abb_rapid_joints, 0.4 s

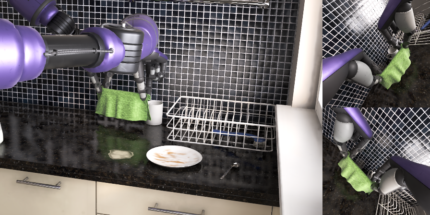R joints 87 -20 -86 39 -110 46 -165, 885 385 165, 13 9 -99, 65 75 15, 0, tips 26 67 218, 42 91 220, 10 90 220, -18 75 98, -39 73 89. L joints -37 127 17 117 44 -42 95, 778 562 162, 14 9 -99, -97 -20 -15, 0, tips 25 -66 218, 42 -88 220, 11 -91 219, -17 -75 98, -39 -73 89. Torso joints 507. Camera -12 -1170 614, 52 81 -27, 85 -53 4
T_ROB_R: MoveAbsJ [87.2,-20.2,-85.8,39.0,-110.3,45.8,-165.4], vmax, fine, tool0;
T_ROB_R: g_MoveTo 0.0;
T_ROB_R: Set_thumb [26.2,66.8,217.8];
T_ROB_R: Set_index [42.2,90.8,219.6];
T_ROB_R: Set_middle [10.2,90.4,220.2];
T_ROB_R: Set_ring [-17.8,75.5,97.7];
T_ROB_R: Set_little [-38.9,73.3,88.7];
T_ROB_L: MoveAbsJ [-37.2,127.2,17.2,116.6,44.4,-42.2,94.6], vmax, fine, tool0;
T_ROB_L: g_MoveTo 0.0;
T_ROB_L: Set_thumb [25.3,-65.5,218.2];
T_ROB_L: Set_index [41.9,-88.3,220.1];
T_ROB_L: Set_middle [11.1,-90.8,219.5];
T_ROB_L: Set_ring [-17.3,-74.9,97.9];
T_ROB_L: Set_little [-38.8,-73.2,88.9];
Set_torso [507.2];

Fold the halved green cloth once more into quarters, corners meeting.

T_ROB_R: MoveAbsJ [87.5,-19.7,-92.5,40.2,-109.6,40.9,-160.9], vmax, fine, tool0;
T_ROB_R: Set_thumb [28.7,91.2,209.2];
T_ROB_R: Set_index [38.7,78.5,214.7];
T_ROB_R: Set_middle [9.8,78.3,214.1];
T_ROB_R: Set_ring [-18.1,76.1,97.1];
T_ROB_R: Set_little [-37.7,72.6,88.9];
T_ROB_L: MoveAbsJ [-41.0,125.9,18.5,116.7,37.7,-43.5,98.9], vmax, fine, tool0;
T_ROB_L: Set_thumb [28.2,-90.8,210.1];
T_ROB_L: Set_index [38.2,-75.9,215.6];
T_ROB_L: Set_middle [10.0,-79.6,213.4];
T_ROB_L: Set_ring [-17.4,-74.9,97.6];
T_ROB_L: Set_little [-37.7,-72.5,89.0];
